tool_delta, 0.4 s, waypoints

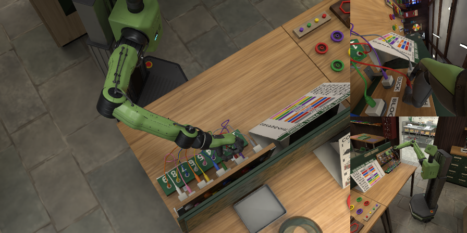R 144 1471 405, 52 66 -55, 82 -20 53, 9, tips 17 30 107, 18 64 108, 6 43 74, -10 40 66. Base. Camera 2512, -5 93 36, 100 6 0

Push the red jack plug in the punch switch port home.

R500500501501500501499t500500499i500500500m500500500r500500500 B500500500
